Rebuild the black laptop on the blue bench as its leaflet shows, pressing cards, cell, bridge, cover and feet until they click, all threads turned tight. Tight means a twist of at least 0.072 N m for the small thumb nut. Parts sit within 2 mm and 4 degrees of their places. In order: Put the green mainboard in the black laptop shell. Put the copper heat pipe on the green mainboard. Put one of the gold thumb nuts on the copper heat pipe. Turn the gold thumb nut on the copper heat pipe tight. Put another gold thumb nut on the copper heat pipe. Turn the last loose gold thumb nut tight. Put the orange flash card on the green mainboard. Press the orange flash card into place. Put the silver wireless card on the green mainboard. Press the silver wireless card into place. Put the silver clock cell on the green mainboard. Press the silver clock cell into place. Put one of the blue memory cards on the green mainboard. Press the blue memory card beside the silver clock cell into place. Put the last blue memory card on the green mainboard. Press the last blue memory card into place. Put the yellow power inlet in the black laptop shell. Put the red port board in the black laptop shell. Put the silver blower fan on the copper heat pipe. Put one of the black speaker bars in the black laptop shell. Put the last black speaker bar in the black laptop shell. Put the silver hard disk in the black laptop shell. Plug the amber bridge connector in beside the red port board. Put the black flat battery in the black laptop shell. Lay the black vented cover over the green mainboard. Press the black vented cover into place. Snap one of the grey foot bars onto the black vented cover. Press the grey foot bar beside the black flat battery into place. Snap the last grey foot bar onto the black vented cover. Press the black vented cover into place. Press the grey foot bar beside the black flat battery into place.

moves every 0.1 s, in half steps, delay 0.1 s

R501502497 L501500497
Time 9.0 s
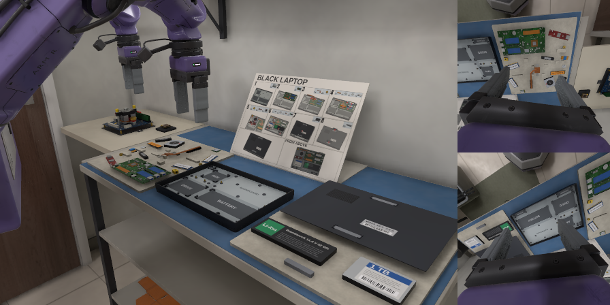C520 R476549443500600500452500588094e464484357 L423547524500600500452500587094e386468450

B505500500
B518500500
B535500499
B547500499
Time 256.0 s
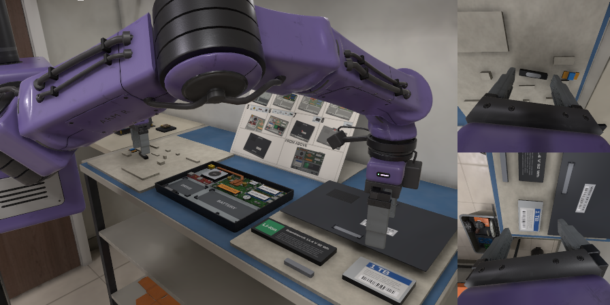C520 R558584378500600500552500585094e495505329 L417603541500600500446500584073e337534526

L495528493
L498522496
hold
hold
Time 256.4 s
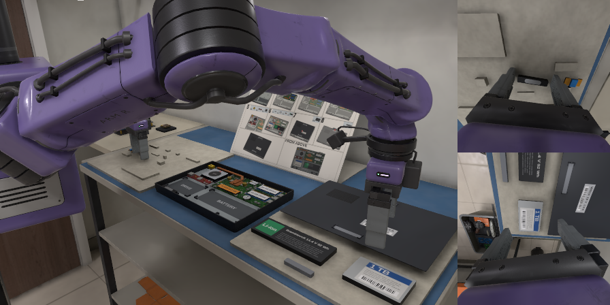C520 R558584378500600500552500585094e495505329 L416607541500600500445500584073e337534526

hold
hold
L503502497500500500486
hold
hold
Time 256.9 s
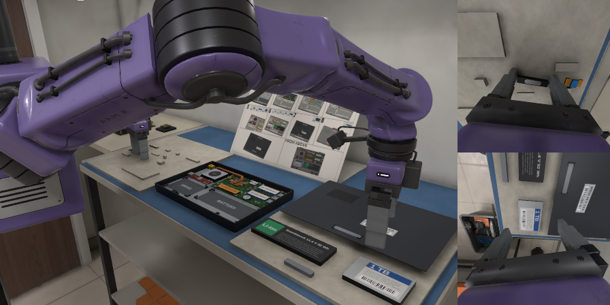C520 R558584378500600500552500585094e495505329 L417607541500600500445500584063e337534526

L501500497500500500493
L501494497
L501484497
L503468497
L506454493
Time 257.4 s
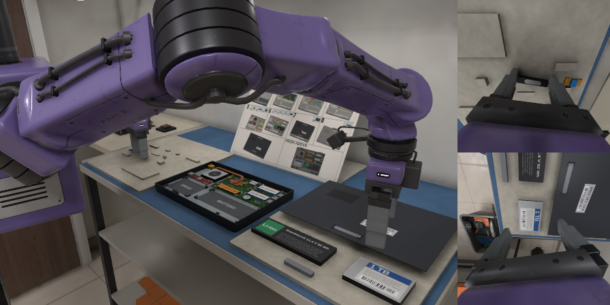C520 R559584378500600500552500585094e495505329 L416606541500600500445500584063e337534526

L511450484500506500500
L516458478501516502500
L527468462501530502500
L539474446501544502500
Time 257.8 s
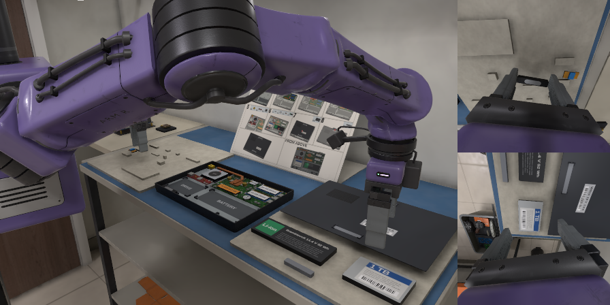C520 R558584378500600500552500585094e495505329 L418598538500600500451500587063e337533526

L555476421498562501500
L570476401500576500500
L584478382500590500500
L592480370500598500500
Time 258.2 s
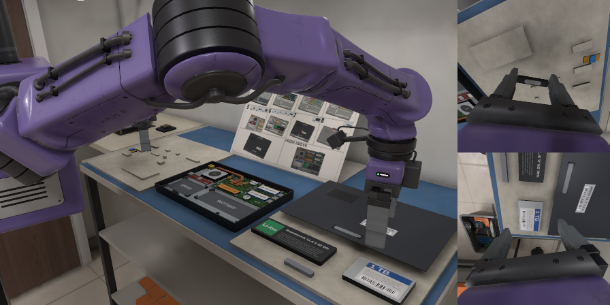C520 R558584378500600500552500585094e495505329 L428594524500600501487499599063e347532531

Re498492505 L596484364498602501500e612498532
L596488364498604501500
L593492368497600499500
L584494378497592499500
